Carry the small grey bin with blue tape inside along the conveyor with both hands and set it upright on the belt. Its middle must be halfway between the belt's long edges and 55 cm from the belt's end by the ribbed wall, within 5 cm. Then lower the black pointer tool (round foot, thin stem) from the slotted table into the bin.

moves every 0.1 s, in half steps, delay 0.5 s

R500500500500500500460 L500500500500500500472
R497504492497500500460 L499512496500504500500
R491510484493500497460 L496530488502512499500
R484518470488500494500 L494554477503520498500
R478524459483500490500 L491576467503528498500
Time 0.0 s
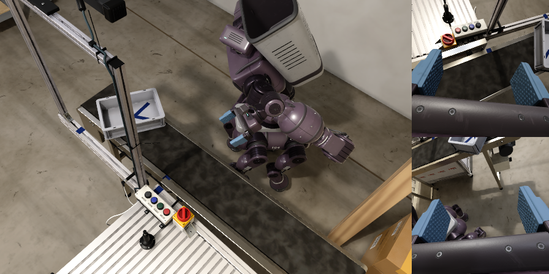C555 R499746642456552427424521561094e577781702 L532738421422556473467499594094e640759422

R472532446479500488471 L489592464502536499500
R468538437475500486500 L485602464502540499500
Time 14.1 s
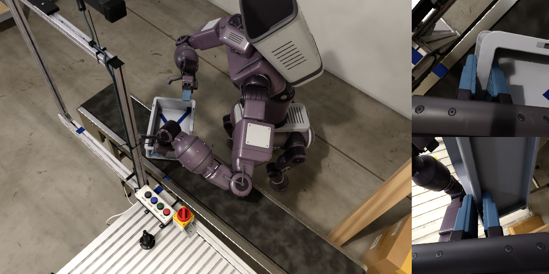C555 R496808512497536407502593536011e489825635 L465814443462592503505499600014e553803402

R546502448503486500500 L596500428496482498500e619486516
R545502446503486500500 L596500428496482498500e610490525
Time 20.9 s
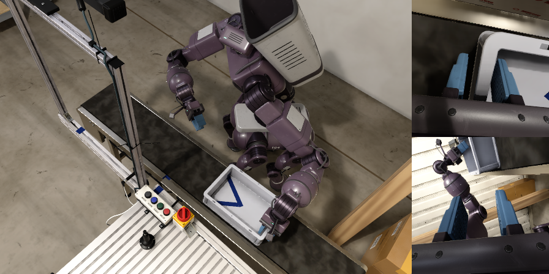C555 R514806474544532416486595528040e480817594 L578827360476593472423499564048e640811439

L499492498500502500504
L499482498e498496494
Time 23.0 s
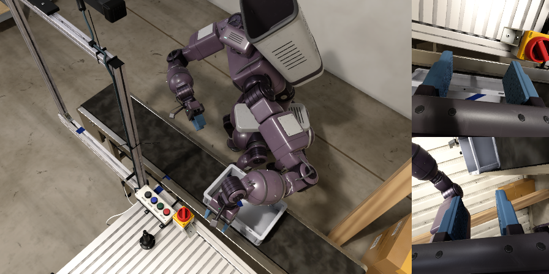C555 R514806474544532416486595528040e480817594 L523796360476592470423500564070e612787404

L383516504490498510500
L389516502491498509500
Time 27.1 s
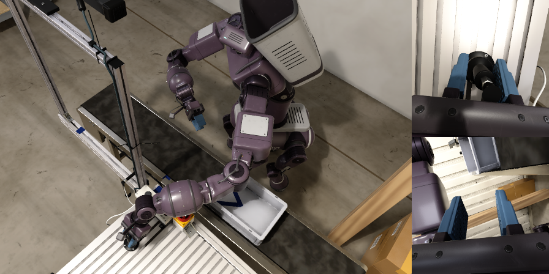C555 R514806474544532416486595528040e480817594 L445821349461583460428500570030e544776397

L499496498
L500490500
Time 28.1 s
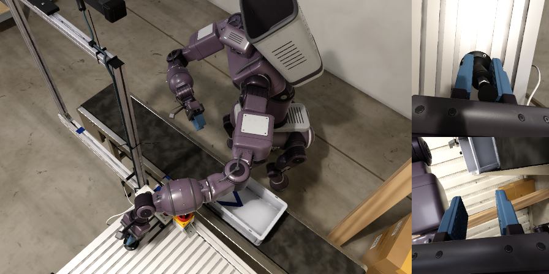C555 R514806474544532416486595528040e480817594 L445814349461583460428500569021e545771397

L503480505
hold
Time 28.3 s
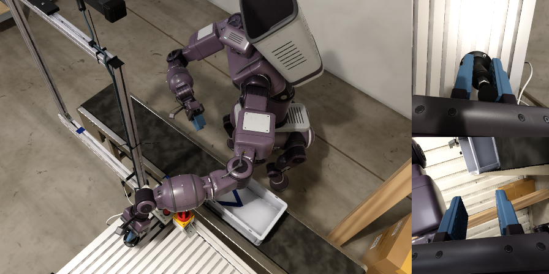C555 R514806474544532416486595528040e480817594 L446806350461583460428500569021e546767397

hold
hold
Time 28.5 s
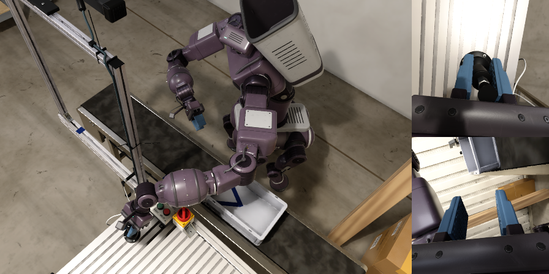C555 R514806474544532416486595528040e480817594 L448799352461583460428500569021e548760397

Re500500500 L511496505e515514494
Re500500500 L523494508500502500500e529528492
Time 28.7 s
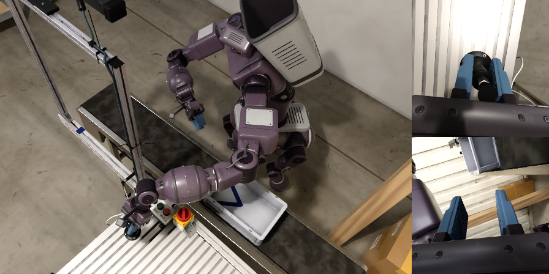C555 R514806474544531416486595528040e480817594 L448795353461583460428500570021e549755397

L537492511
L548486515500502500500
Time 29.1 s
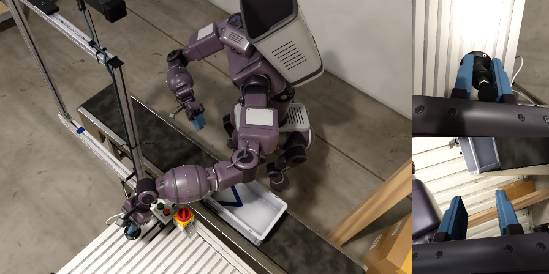C555 R514806474544532416486595528040e480817594 L449795353462583460428500569021e549755397

L588478531500508500500
L602476538500510500500
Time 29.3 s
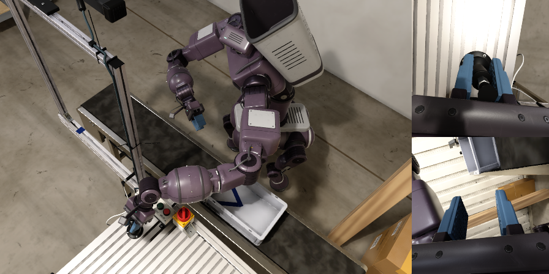C555 R514806474544532416486595528040e480817594 L452794354461583460429500570021e554760396

L611478539500510500500
L609484541500510500500
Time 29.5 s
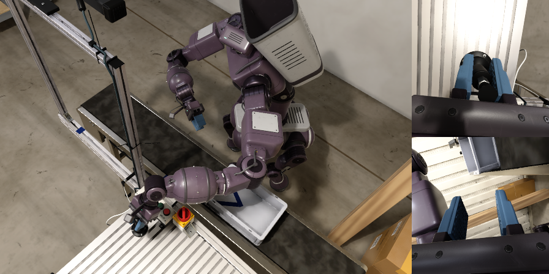C555 R514806474544532416486595528040e480817594 L458793356461583461429500571021e560766394

L609490541502510499500
L609496543502512499500
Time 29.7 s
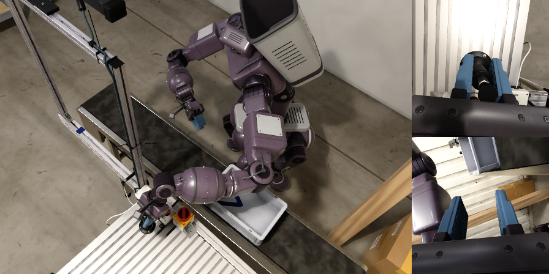C555 R514806474544532416486595528040e480817594 L464791358460583461430500572021e563769394

L609500543502512499500
L609504543500512500500
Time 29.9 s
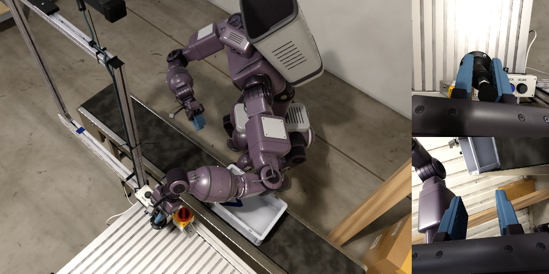C555 R514806474544532416486595528040e480817594 L477788363458583463434500575021e577780395

L609506543500510500500
L610508542502510499500
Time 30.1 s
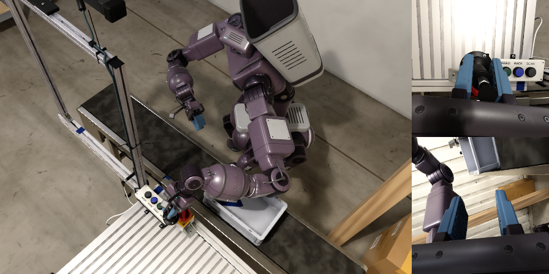C555 R514806474544532416486595528040e480817594 L486787366457582463435500576021e582783395

L609508543502512499500
L609512543502512499500
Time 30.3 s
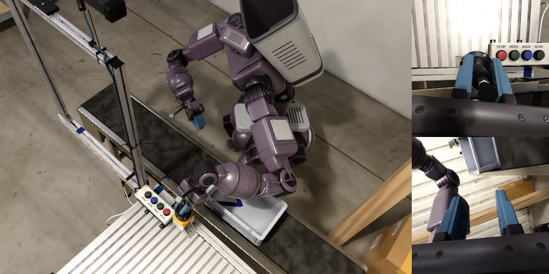C555 R514806474544532416486595528040e480817594 L497786370456583465439500579021e591788398

L609514543502510499500
L604528540
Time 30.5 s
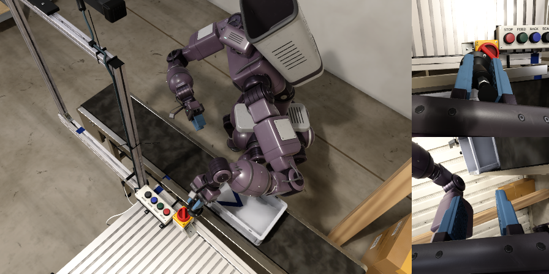C555 R514806474544532416486595528040e480817594 L511787375454582467442500581021e604795404

L594548536e569556588
L575574530
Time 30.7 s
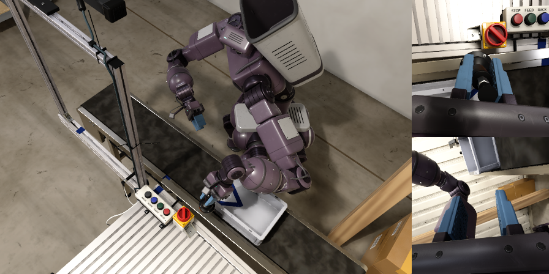C555 R514806474544532416486595528040e480817594 L519787378453583468444500583021e609797406

L549596522
L526602513
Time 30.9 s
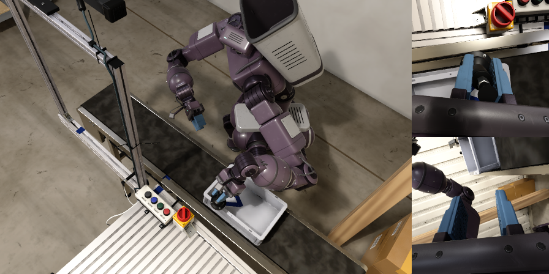C555 R514806474544532416486595528040e480817594 L530788382452583470447500585021e618801412

L510592508500502500500
L502572503e499544547
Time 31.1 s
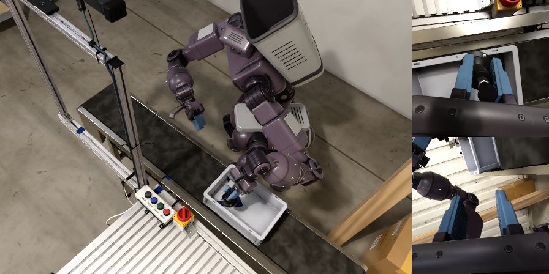C555 R514806474544532416486595528040e480817594 L543792387452583470448501585021e630807425

L501554502
L500538500
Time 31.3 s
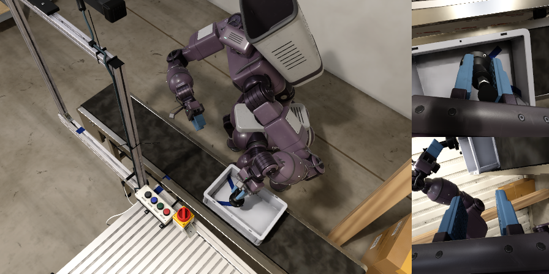C555 R514806474544532416486595528040e480817594 L549801389452583471448500585021e634814434

L500522500
L498512501
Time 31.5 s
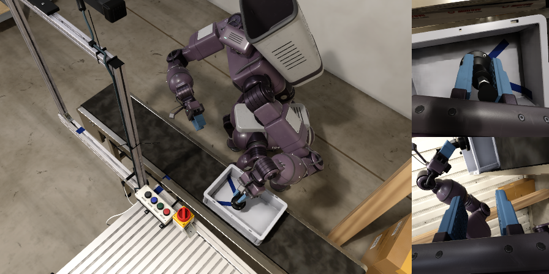C555 R514806474544532416486595528040e480817594 L550809390452583471448500586021e635817438

hold
hold
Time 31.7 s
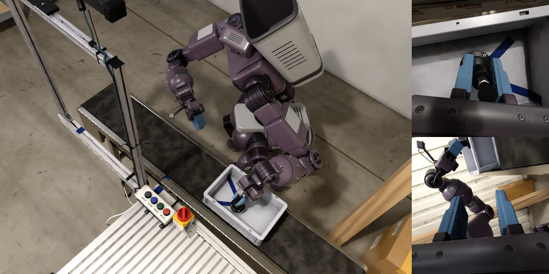C555 R514806474544532416486595528040e480817594 L551817390452583471449500586021e635823445

hold
L500502500500500500539
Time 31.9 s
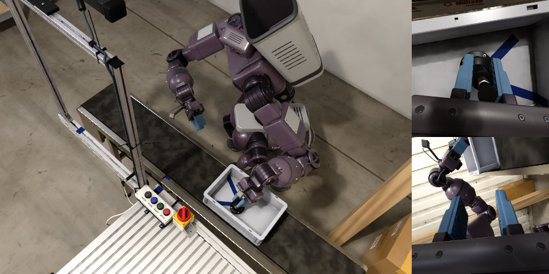C555 R514806474544532416486595528040e480817594 L550819390452583471449500586021e635824446

hold
hold
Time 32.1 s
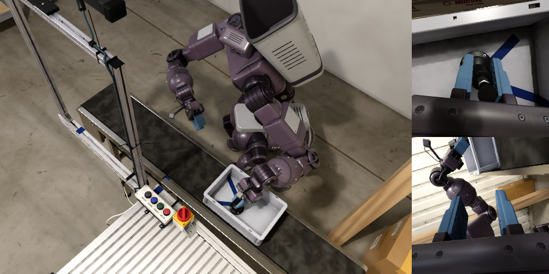C555 R514806474544532416486595528040e480817594 L550820390452583471449500586021e635824447

hold
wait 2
L501498502
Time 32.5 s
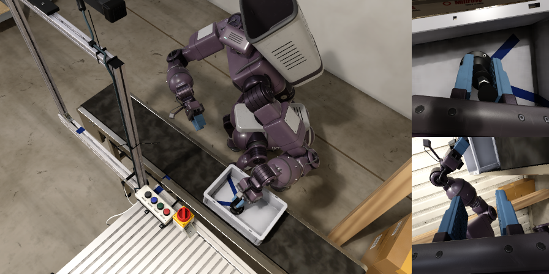C555 R514806474544532416486595528040e480817594 L550820390452583471449500586021e635824447

L504494502
L508486504
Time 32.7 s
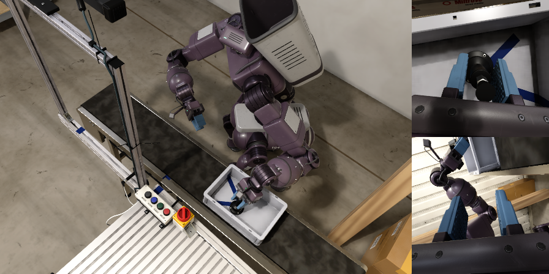C555 R514806474544532416486595528040e480817594 L550820390452583471449500586041e635825447

L513474508
L517454507
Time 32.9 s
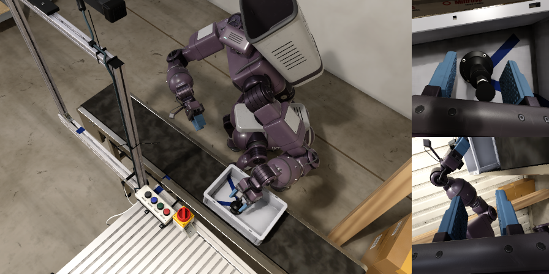C555 R514806474544532416486595528040e480817594 L550820390452583471449500586060e635825447

L518430502
L515410494e508452455
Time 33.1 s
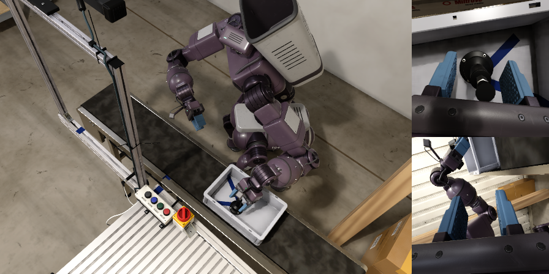C555 R514806474544532416486595528040e480817594 L551820390452583471449500586060e635824447

L507398485
L501402480
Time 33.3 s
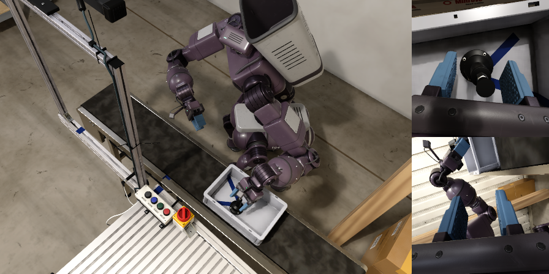C555 R514806474544532416486595528040e480817594 L551819390452583471449500586060e635824447

L497412478
L495430482
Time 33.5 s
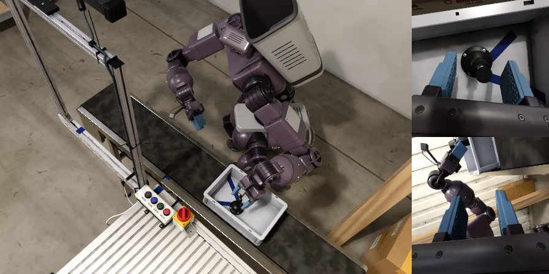C555 R514806474544532416486595528040e480817594 L553815391452583471449500586060e637822446

L495452486
L497472492
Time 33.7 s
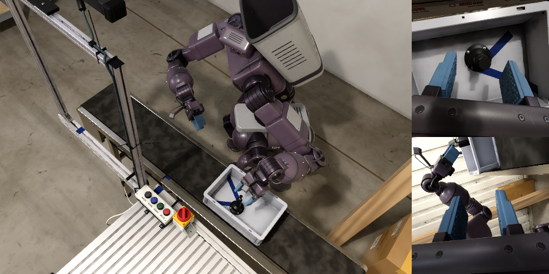C555 R514806474544532416486595528040e480817594 L555806391452583471449500586060e638817442

hold
hold
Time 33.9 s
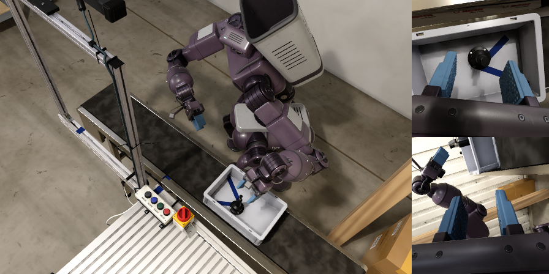C555 R514806474544532416486595528040e480817594 L555796389452583471449500586060e638810436

hold
hold
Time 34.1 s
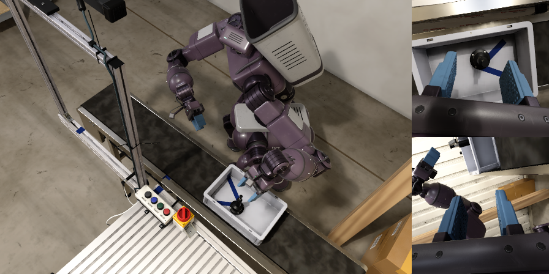C555 R514806474544532416486595528040e480817594 L554788387452583471449500586060e637804431

hold
hold
